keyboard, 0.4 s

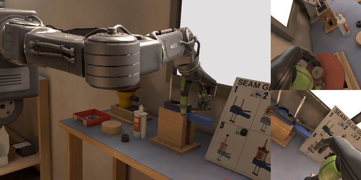R 177 260 863, 0 100 1, 73 -1 68, 70, tips 15 4 125, 24 89 125, 6 90 126, -10 40 66, -22 39 60. L -28 299 1383, 0 100 1, -83 0 56, 34, tips 16 -21 124, 24 -70 125, 6 -71 125, -10 -41 57, -22 -41 52. Base. Camera 465, 1 24 97, 100 -4 0

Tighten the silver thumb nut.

R> a1 L> a1 q35 z6 thumb 0 -2 0 index 0 2 0 middle 1 0 0 ring 0 1 6 little 0 0 3
